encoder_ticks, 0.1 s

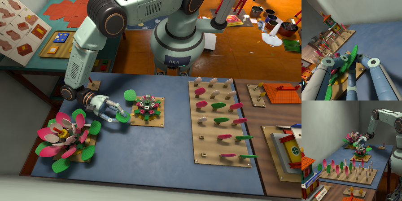R joints 49 74 65 62 100 7, 443 -247 81, 34 92 -22, 28 -32 -90, 0, tips 0 -9 147, 6 4 146, -6 4 146. Torso joints 280. Base. Camera 687 -99 652, -50 -5 -86, -7 100 -1
2611,2885,2786,2754,3186,2130,0,0,-9,147,6,4,146,-6,4,146,280,0,0,2048

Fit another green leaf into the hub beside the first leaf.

2627,2908,2769,2749,3191,2145,0,0,0,142,-3,-2,140,4,-2,140,280,0,0,2048
